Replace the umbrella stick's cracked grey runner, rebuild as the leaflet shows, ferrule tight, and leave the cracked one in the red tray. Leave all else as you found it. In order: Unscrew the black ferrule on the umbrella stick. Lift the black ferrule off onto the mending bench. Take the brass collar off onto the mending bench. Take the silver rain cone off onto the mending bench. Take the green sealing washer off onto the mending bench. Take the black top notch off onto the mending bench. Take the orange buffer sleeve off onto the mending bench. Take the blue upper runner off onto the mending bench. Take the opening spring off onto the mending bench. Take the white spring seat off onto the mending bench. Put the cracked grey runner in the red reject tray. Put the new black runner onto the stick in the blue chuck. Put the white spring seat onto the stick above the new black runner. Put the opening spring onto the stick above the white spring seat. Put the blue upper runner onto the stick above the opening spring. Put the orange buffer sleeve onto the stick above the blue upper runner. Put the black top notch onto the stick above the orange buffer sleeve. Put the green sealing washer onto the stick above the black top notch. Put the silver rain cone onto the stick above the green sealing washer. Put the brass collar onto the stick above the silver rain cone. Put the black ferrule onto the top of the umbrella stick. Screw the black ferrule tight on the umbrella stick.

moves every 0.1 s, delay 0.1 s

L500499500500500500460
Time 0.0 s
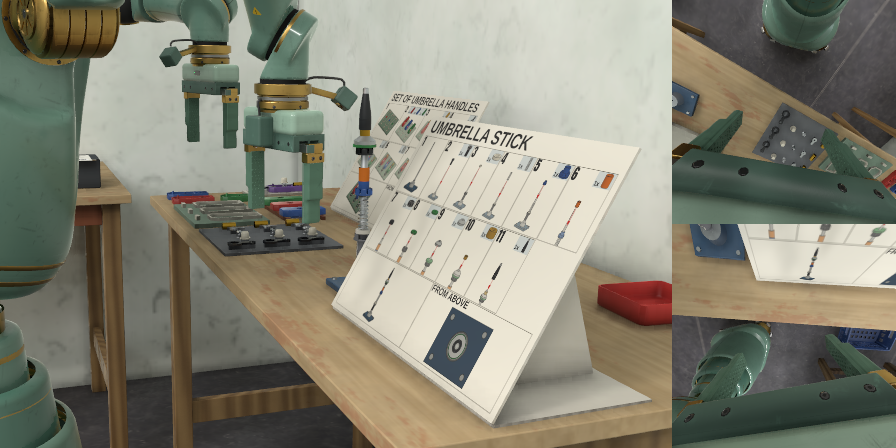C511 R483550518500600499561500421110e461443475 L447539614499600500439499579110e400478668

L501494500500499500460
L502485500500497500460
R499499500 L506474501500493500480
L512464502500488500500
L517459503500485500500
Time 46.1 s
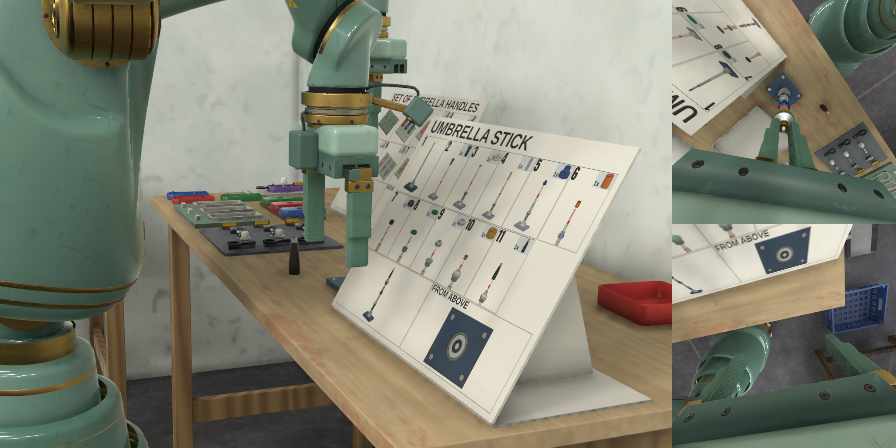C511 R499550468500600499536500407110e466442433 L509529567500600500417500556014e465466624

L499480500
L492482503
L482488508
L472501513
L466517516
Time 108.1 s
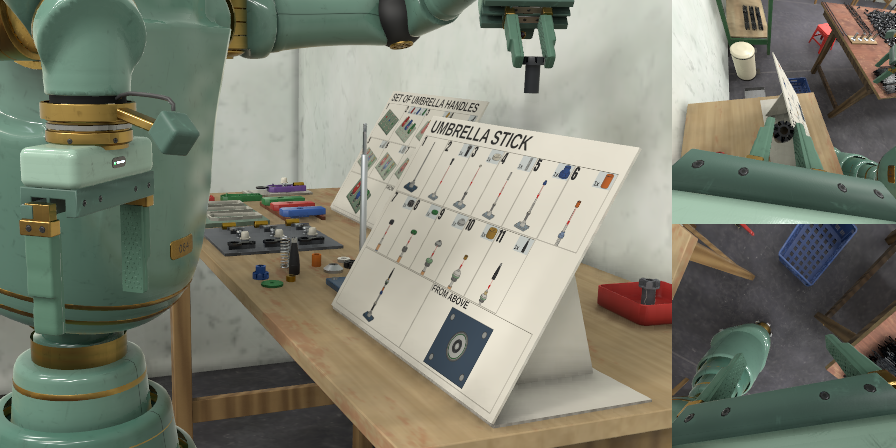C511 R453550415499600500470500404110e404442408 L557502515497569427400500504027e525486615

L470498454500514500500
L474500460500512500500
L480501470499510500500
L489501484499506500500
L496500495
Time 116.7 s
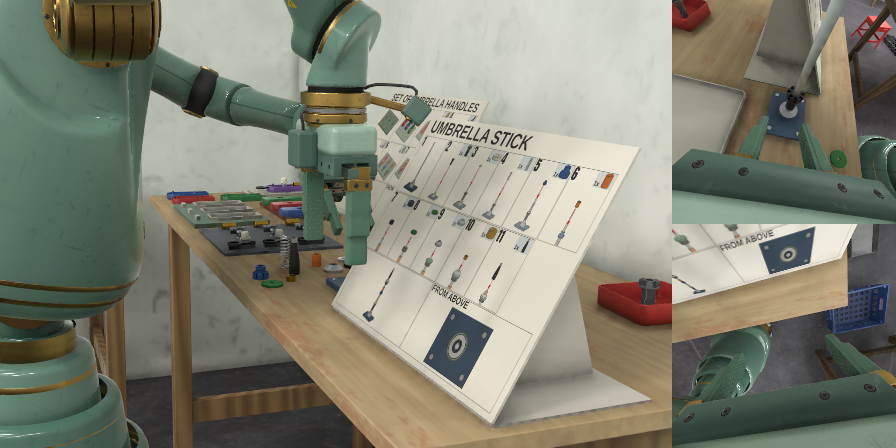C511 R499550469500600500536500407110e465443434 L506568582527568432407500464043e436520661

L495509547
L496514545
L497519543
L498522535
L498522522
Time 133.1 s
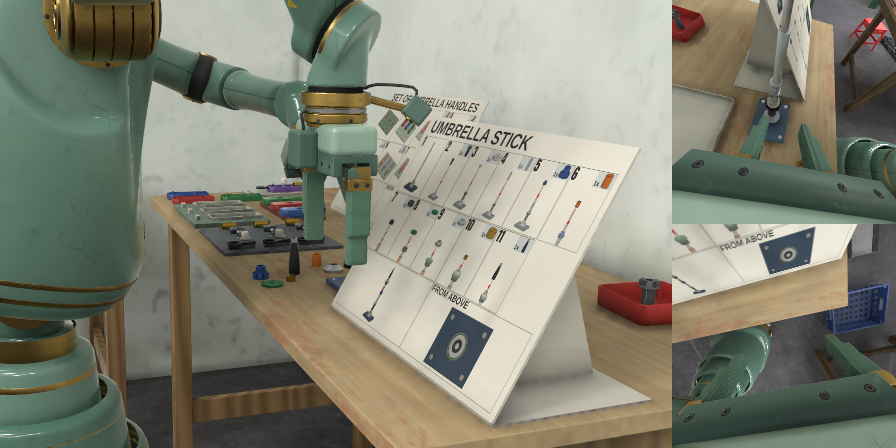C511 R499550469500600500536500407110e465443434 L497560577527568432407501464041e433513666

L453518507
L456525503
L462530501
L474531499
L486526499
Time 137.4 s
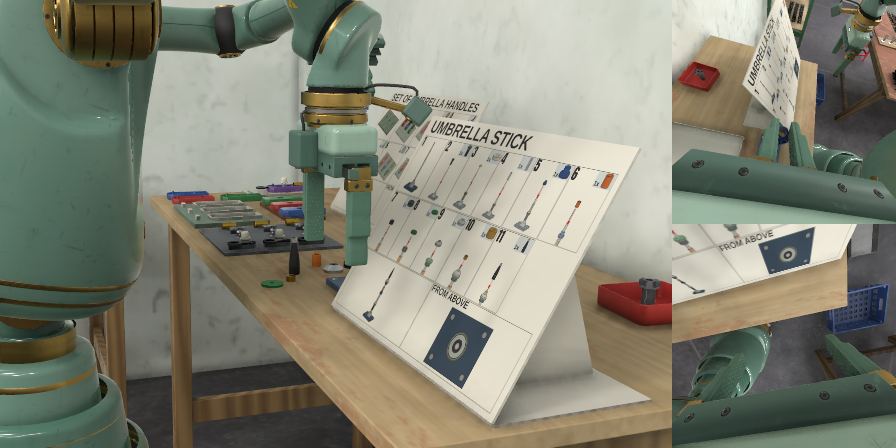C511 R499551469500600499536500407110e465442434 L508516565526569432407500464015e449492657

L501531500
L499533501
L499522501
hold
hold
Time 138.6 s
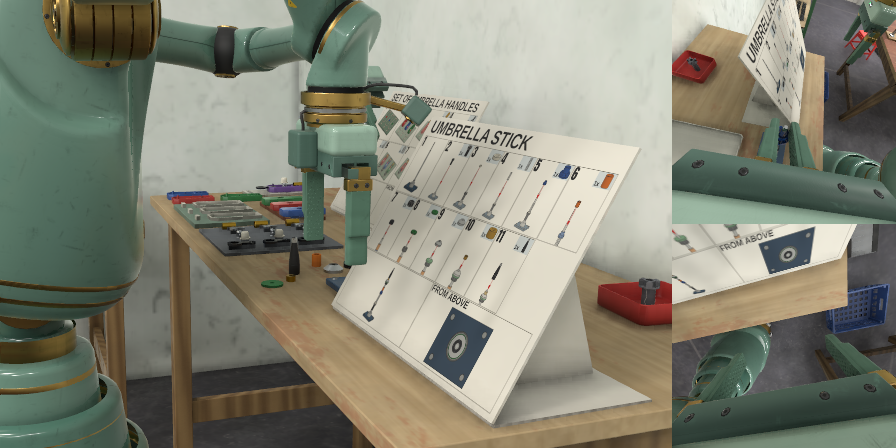C511 R499550469500600499536500407110e465442434 L510533564527568432407500464015e448501657

hold
hold
L499509500
L499519500
L500526500
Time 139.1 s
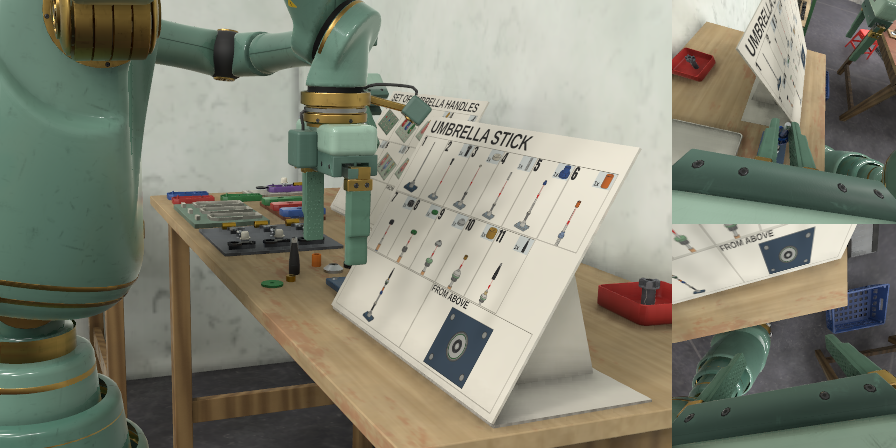C511 R499550469500600499536500407110e465442434 L510536564527568432407500464015e448503657

L500527500
L499523500
L500514500
L500506500
hold
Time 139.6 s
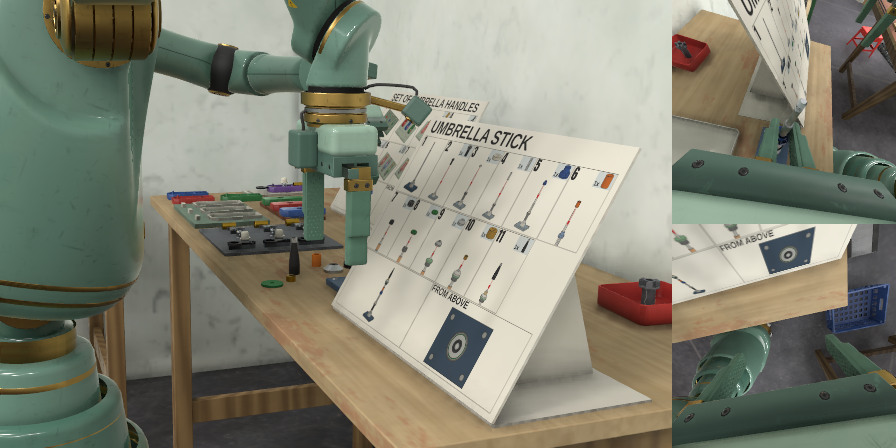C511 R499550469500600499536500407110e465442434 L510547564527568432407500464015e447509656

hold
L500501500501500500526
hold
L499500500500500500500
L499499500
L499499502
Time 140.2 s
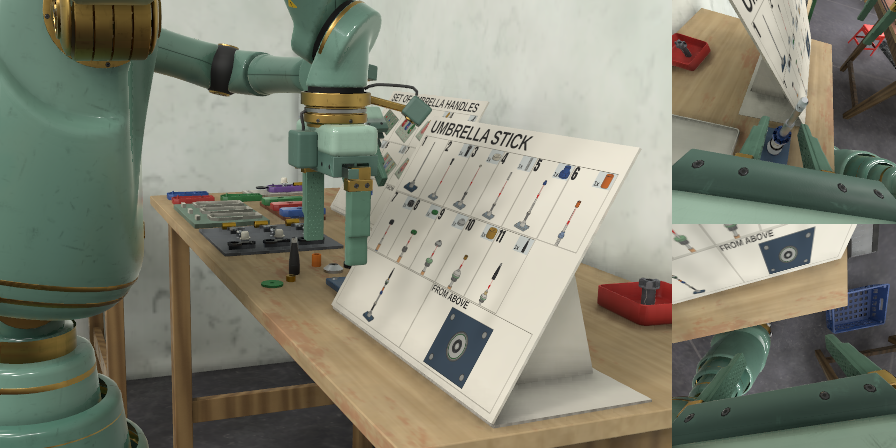C511 R499550469500600499536500407110e465442434 L510547564527568432407500464041e447509656

L496499509
L492500519
L486505531e477498521
L482511539
L480518542
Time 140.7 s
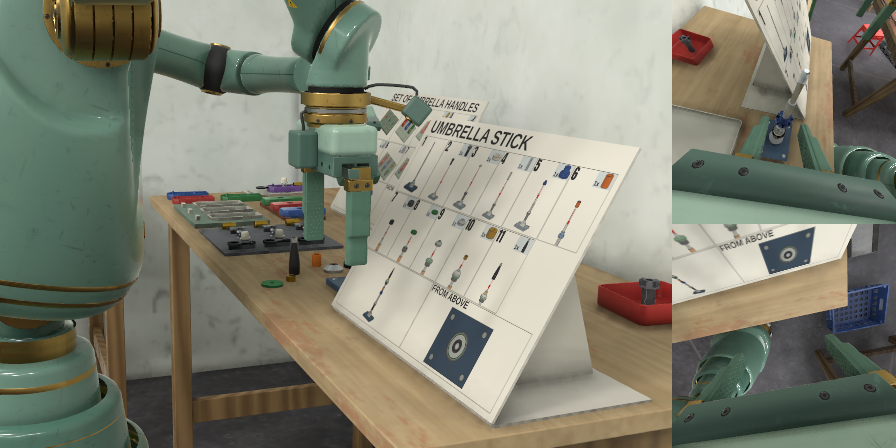C511 R499550469500600499536500407110e465442434 L508548570527568432407500464041e441509661

L479524542
L480530539
L482534536
L484539531
L486541526
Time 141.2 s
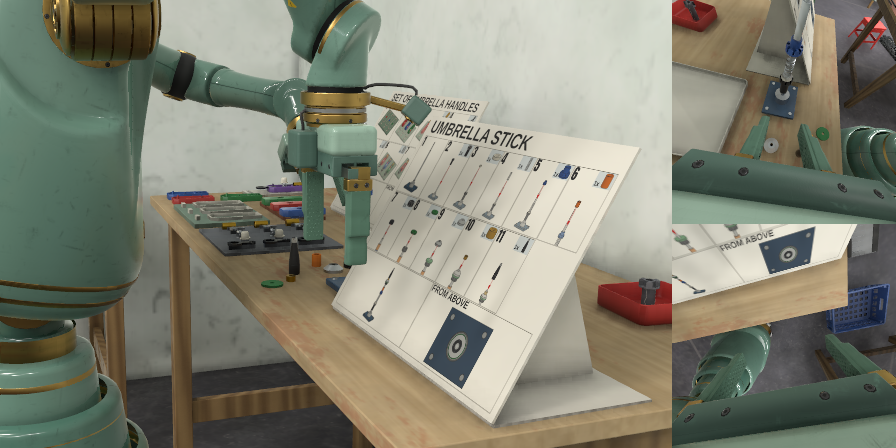C511 R499550469500600500536500407110e465443434 L497560591527568432407500464041e423513671

L490537517
L495529509
L498517503
hold
hold
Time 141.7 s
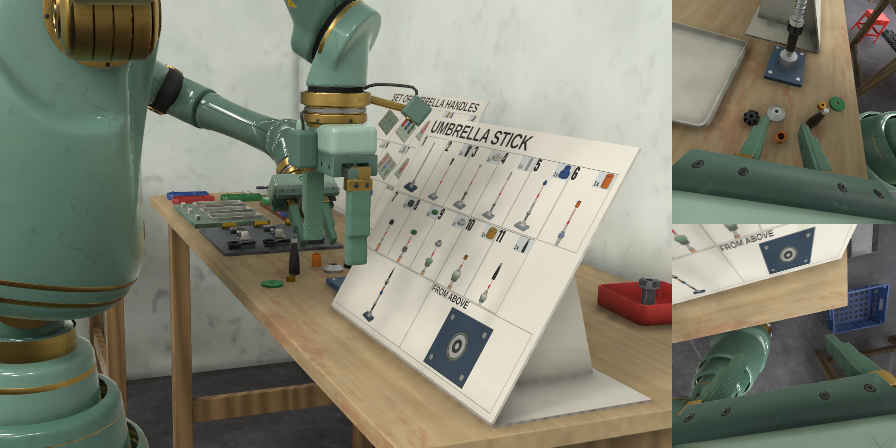C511 R499550469500600499536500407110e465442434 L492578601527568431407500464041e416519671

hold
hold
L500508500
L500516500
L499517500
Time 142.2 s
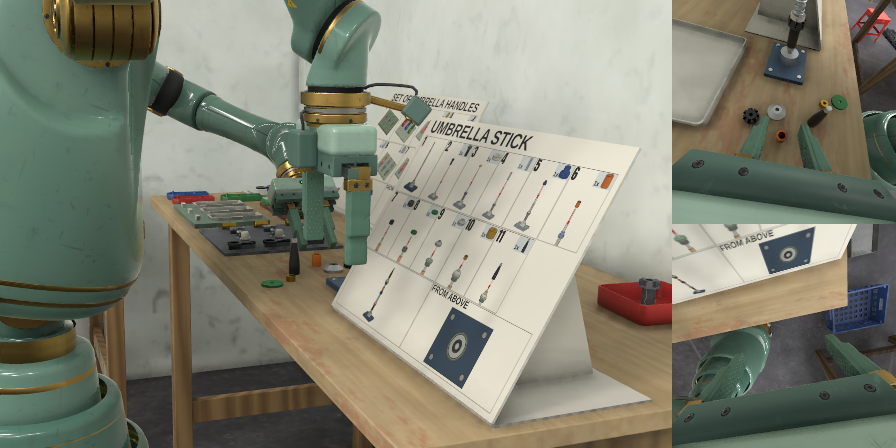C511 R499550469500600499536500407110e465442434 L492580601527568432407500464041e417520671

L499513500
hold
L500502500
hold
hold
L500499500501500500468
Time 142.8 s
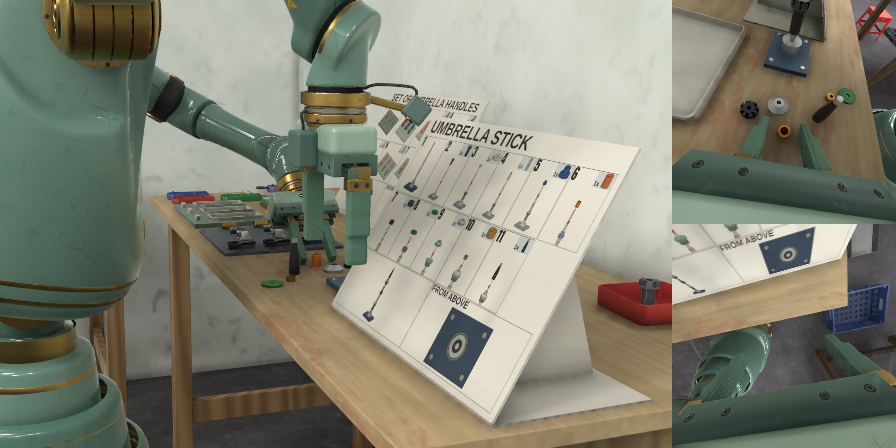C511 R499550469500600499536500407110e465442434 L492585601527568432407500464041e417523670

hold
L499499500500500500500
hold
L500500500
hold
hold
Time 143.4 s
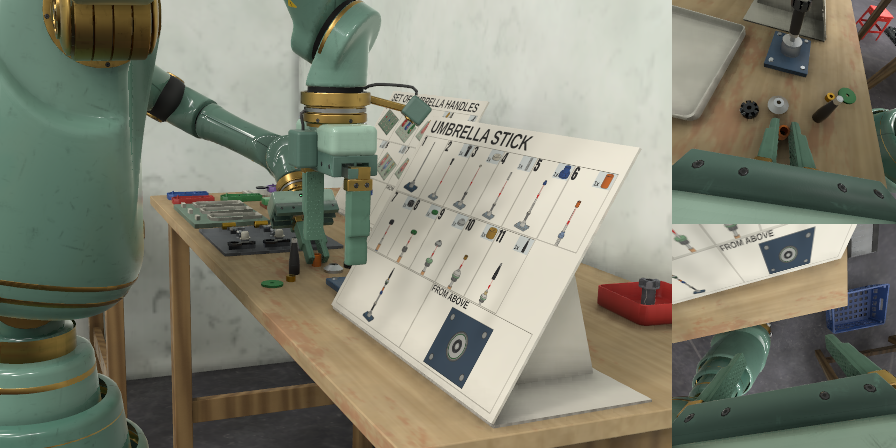C511 R499550469500600499536500407110e465442434 L492585601527568432407500464015e417523670

hold
L500491499
L500480499
L500466498
L501456496
L503449493e504475508
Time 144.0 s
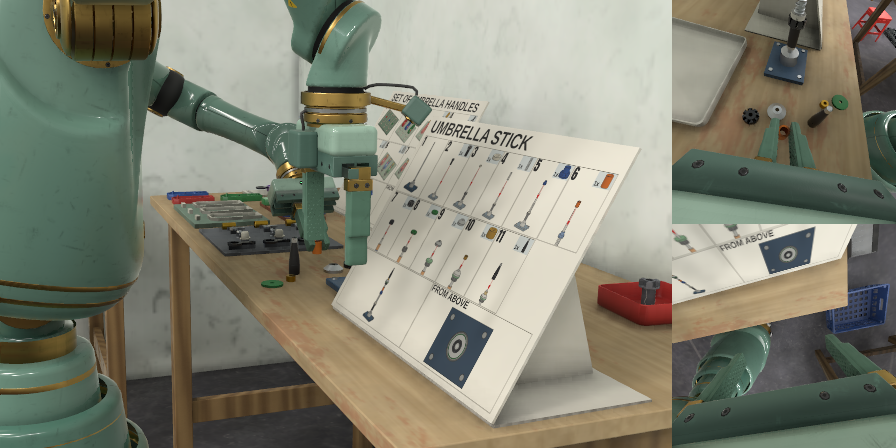C511 R499550469500600499536500407110e465442434 L492580601527568432407500464015e417519671

L504448491
L505448488
L506449486
L508449483
L509451480
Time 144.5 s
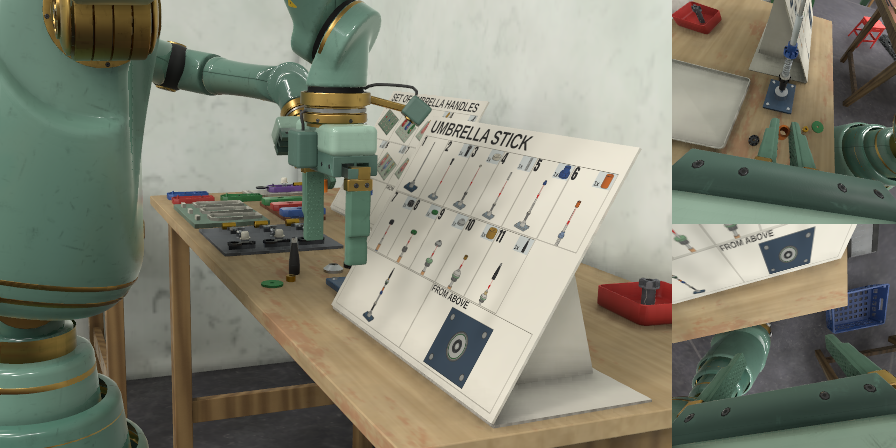C511 R499550469500600499536500407110e465442434 L495551596527569432407500463015e421507674

L510452476
L512454474
L514458470
L515463466
L518471462e534483477
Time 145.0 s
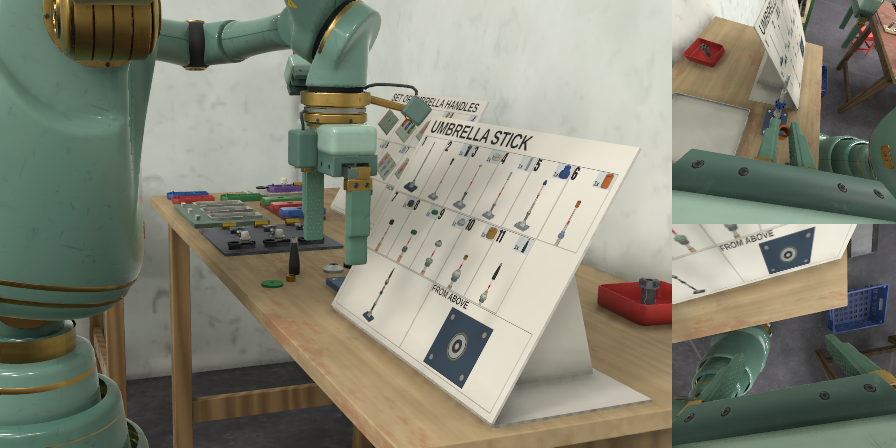C511 R499550469500600499536500407110e465442434 L501526583526569432407500464015e434497669

L519481460e533486475
L516494466
L511505476
L505515489
L501523497499500500500
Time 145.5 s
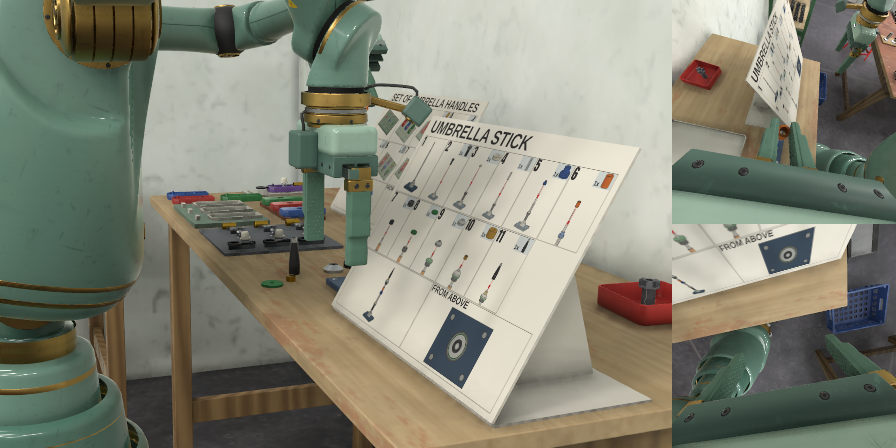C511 R499550469500600499536500407110e465442434 L510519565526569433407500464015e449492658

L500530501
L500533501
L499522500
hold
L499500500
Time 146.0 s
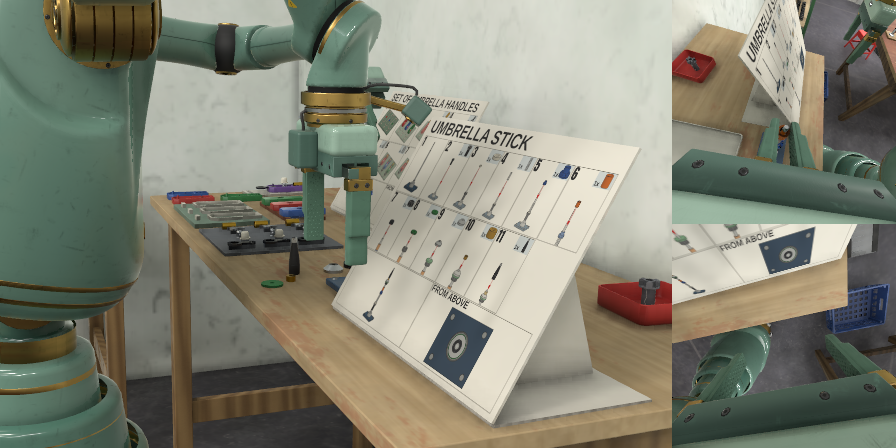C511 R499550469500600499536500407110e465443434 L510533564526568432407500464015e449500657

hold
hold
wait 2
L500504500
L500509500
hold
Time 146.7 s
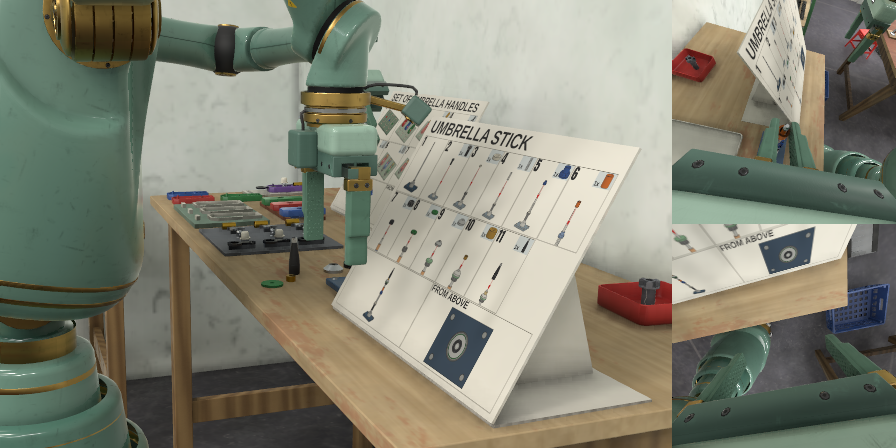C511 R499550469500600499536500407110e465442434 L510534565526568432407500464015e449500657

L499502500
hold
hold
L500511500
L500522500
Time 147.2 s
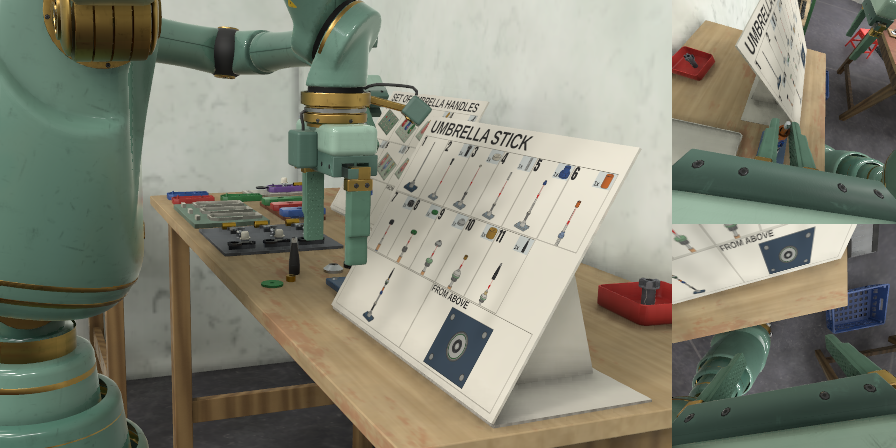C511 R499550469500600499536500407110e465442434 L510536565526568432407500464015e448501657

L500522500
L499516501
L499508500
hold
hold
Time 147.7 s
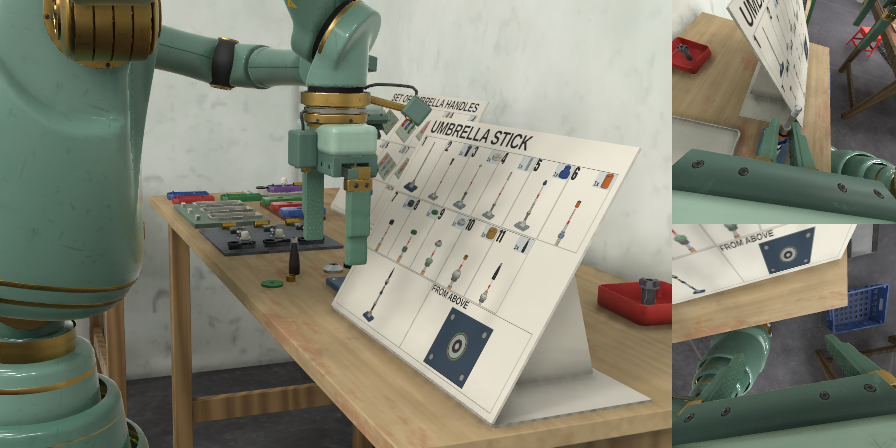C511 R499550469500600499536500407110e465442434 L510544565526568432407500464015e448506657

L500500500500500500526
hold
hold
hold
L498499505
L495499514
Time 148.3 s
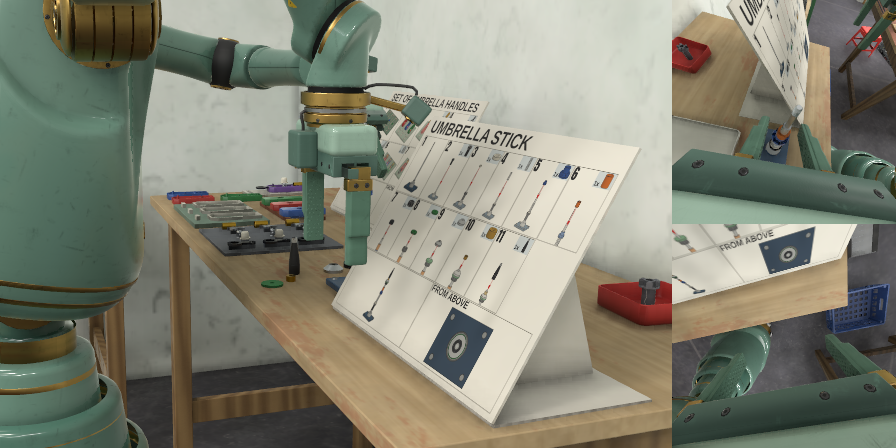C511 R499550469500600499536500407110e465443434 L510544565526568432407500464041e448506657

L493501522503502500500
L492502525507507499500
L493504524510511499500
L494507524512513499500
L496509523513514499500
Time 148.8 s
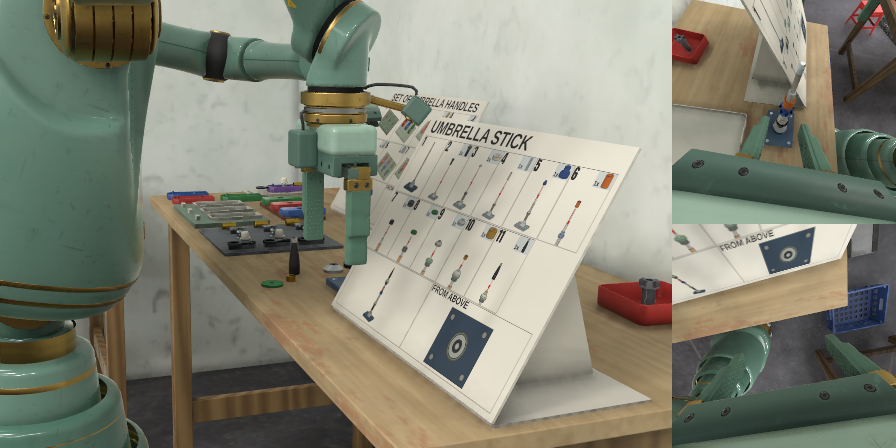C511 R499550469500600499536500407110e465442434 L507546576520575437403504475041e443503661

L497511523513514499500
L497513521513514499500
L498515520514514498500
L499516519514513498500
L500517518513513499500
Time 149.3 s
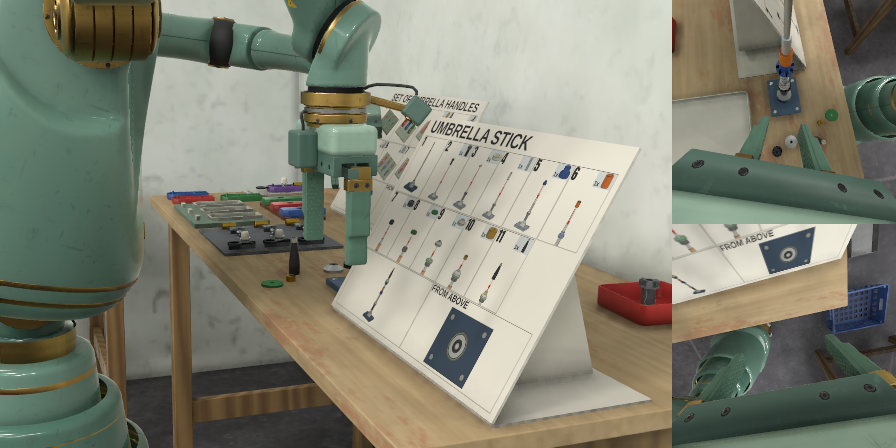C511 R499550469500600499536500407110e465442434 L505553588508588453401510502041e445497661

L500518518513513499500
L500520516513514498500
L501520514513514498500
L501521513513513499500
L501522512514513499500
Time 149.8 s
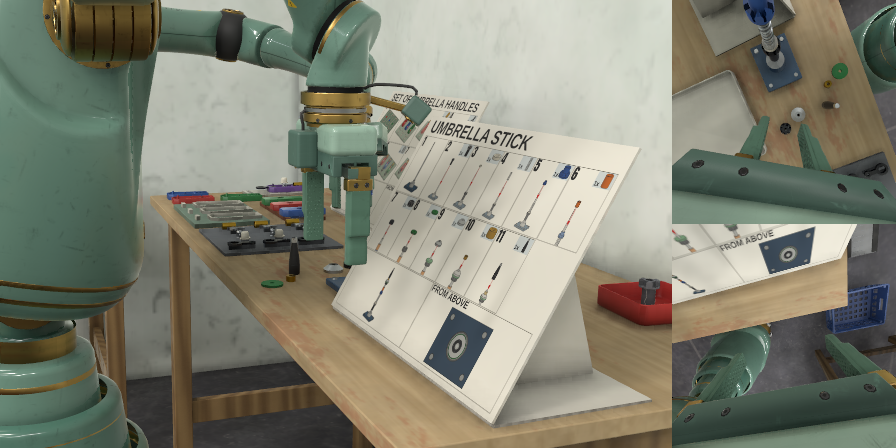C511 R499550469500600499536500407110e465442434 L506563597501596473405509529041e450494657

L502523511513513498500
L502523508513514498500
L501524507513514498500
L500524505511511499500
L500525504506505499500
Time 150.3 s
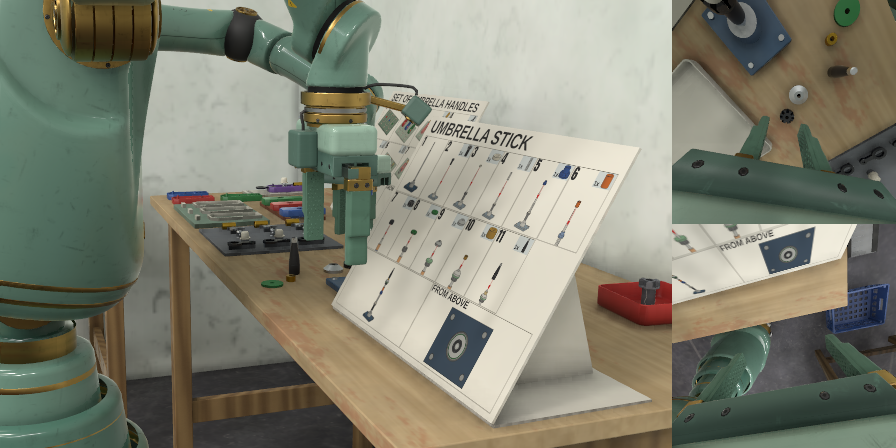C511 R499550469500600499536500407110e465442434 L507576602500600497415501553041e456493649

L500520502502502499500
hold
hold
hold
hold
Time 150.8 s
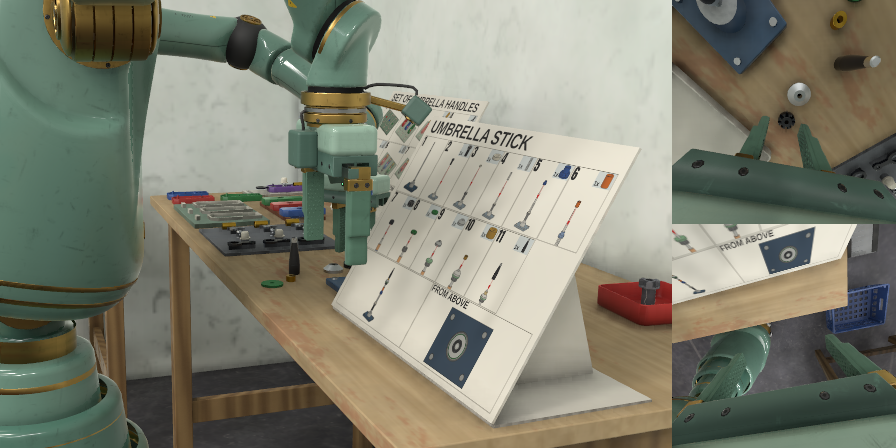C511 R499550469500600499536500407110e465442434 L507582602500600500417500556041e458497647

L498506501
L497513501
L497513501
L498509500
L499505500
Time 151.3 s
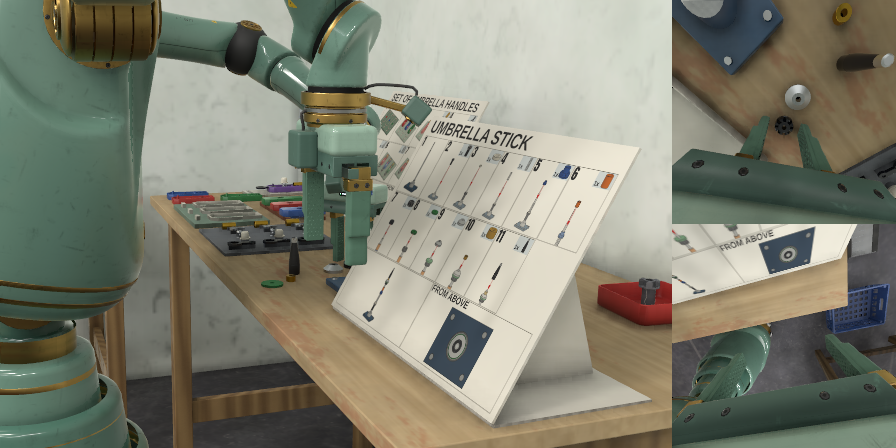C511 R499550469500600499536500407110e465443434 L506586603500600500417500556041e458499646

hold
hold
L500499500
L500499500500500500476
hold
hold
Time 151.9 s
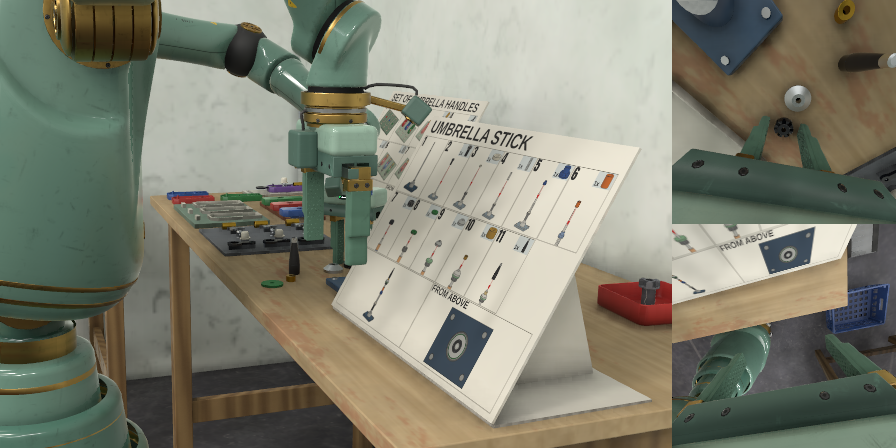C511 R499550469500600499536500407110e465442434 L506588603500600500417500556026e458500646

hold
hold
L500499500500500500490
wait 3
L499491500
L499480500
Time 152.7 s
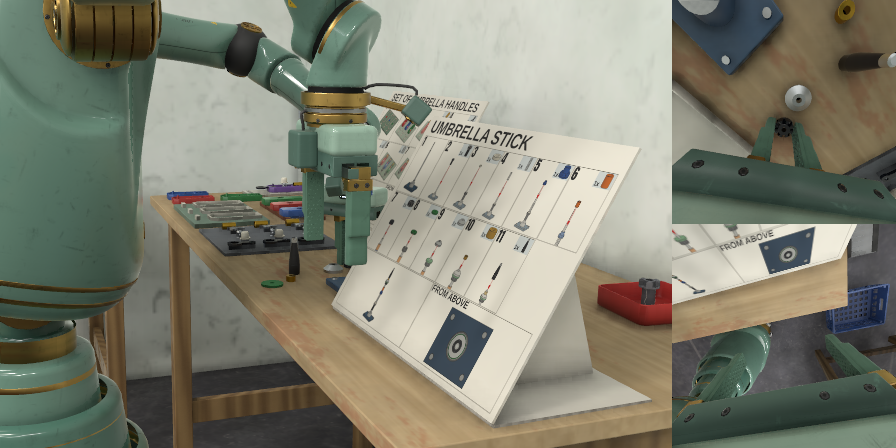C511 R499550469500600499536500407110e465442434 L506587603500600500417500556025e458500646

L500467498
L500458496
L500451494
L500448492
L500448490
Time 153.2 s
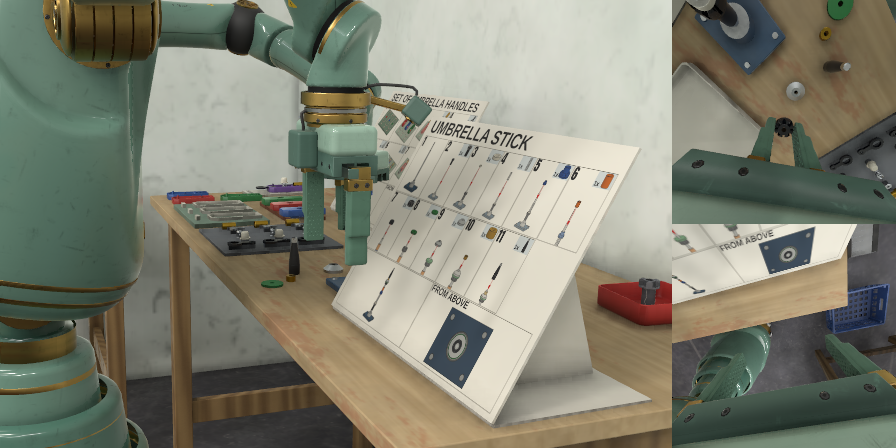C511 R499550469500600499536500407110e465443434 L506572602501600500417501556024e457489648

L500449487
L501450484
L501450482
L501451479
L501453477
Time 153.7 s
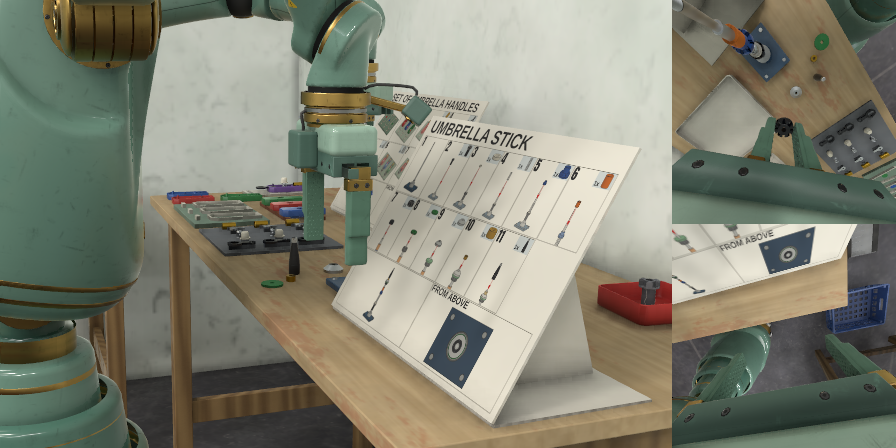C511 R499550469500600499536500407110e465443434 L507543594500600500417500555024e457473645

L502456473
L503458469
L503463464
L503470461
L502481464
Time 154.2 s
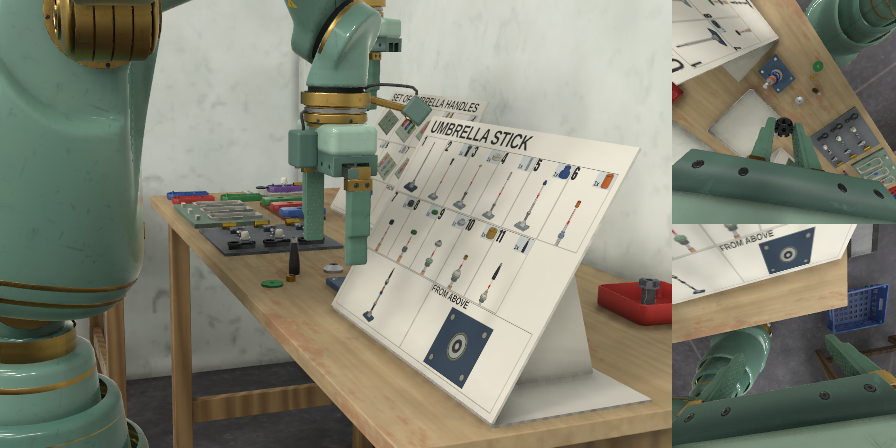C511 R499550469500600499536500407110e465442434 L508520579500600500417500555024e459460632

L502491471
L501498484
hold
L500500500
hold
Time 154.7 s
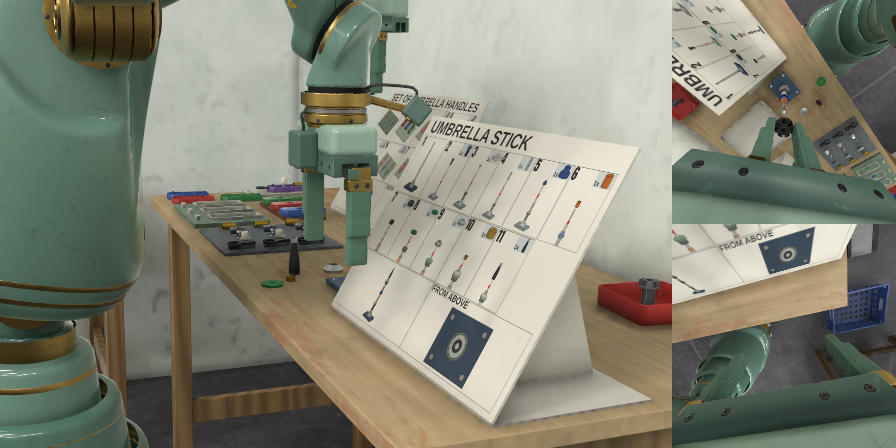C511 R499550469500600499536500407110e465442434 L510515567500600500417500555024e462458622

L499501499
L499508500
L500516500
L500520500
L499520500
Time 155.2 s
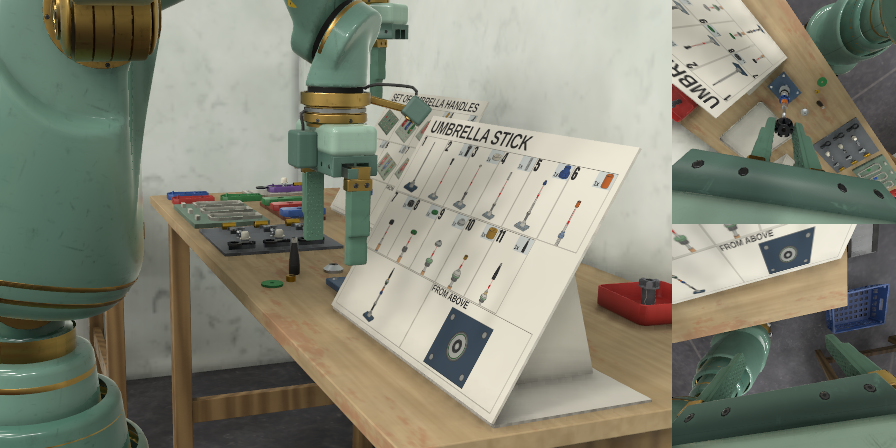C511 R499550469500600499536500407110e465442434 L510519567500600500417500555024e463460622

L499516500
L499512500
hold
L500502500
L500502500
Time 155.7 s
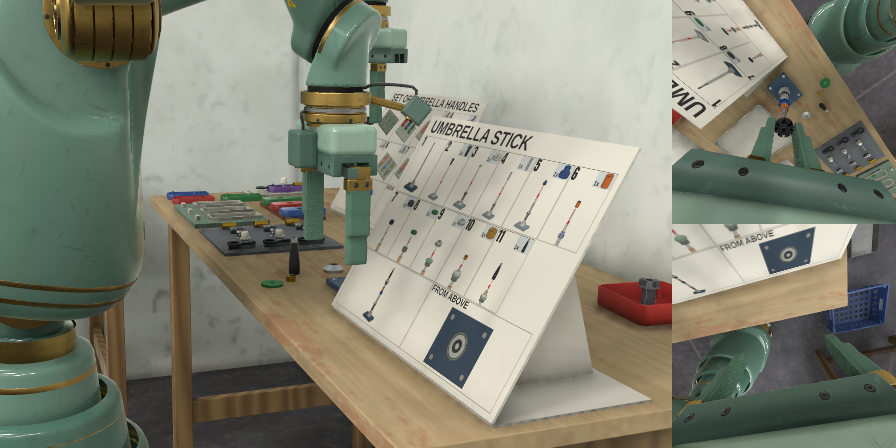C511 R499550469500600499536500407110e465442434 L509526567500600500417500555024e464464623

hold
L499501500
L499513500
L500525500
L500525500
